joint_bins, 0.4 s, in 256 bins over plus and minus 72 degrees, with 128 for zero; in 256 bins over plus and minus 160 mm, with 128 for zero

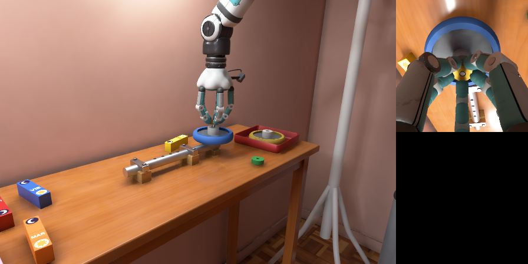R joints 0 64 73 0 42 -109, 700 -2 112, 0 0 -100, -32 95 0, 21, tips 0 -15 147, 16 -5 147, 11 16 147, -12 17 146, -18 -6 146. Torso joints 853. Camera 226 644 311, 61 -74 -29, -77 -64 1

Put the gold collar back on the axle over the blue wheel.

128 130 127 128 127 128 10 128 128 128 128 128 128 128 128 128 128 128 128 128 128 128 128
